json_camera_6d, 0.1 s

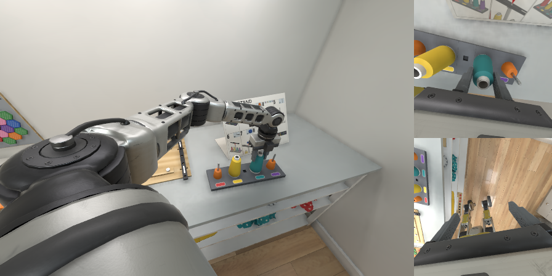R 352 118 112, 0 79 62, 65 47 -60, 110. L 234 88 623, 1 79 62, 98 -13 16, 43. Base. Head 49 38. Camera 554, 0 -79 -62
{"right": {"position": [0.352, 0.118, 0.112], "rotation": [0.760, -0.400, 0.512, 0.650, 0.469, -0.598], "gripper": 0.110}, "left": {"position": [0.234, 0.088, 0.623], "rotation": [-0.207, -0.603, 0.770, 0.978, -0.132, 0.160], "gripper": 0.043}, "base": [0.000, 0.000, 0.000], "head": [0.863, 0.663]}

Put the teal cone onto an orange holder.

{"right": {"position": [0.352, 0.118, 0.112], "rotation": [0.760, -0.400, 0.512, 0.650, 0.469, -0.598], "gripper": 0.110}, "left": {"position": [0.234, 0.088, 0.623], "rotation": [-0.208, -0.602, 0.771, 0.978, -0.131, 0.162], "gripper": 0.037}, "base": [0.000, 0.000, 0.000], "head": [0.863, 0.663]}
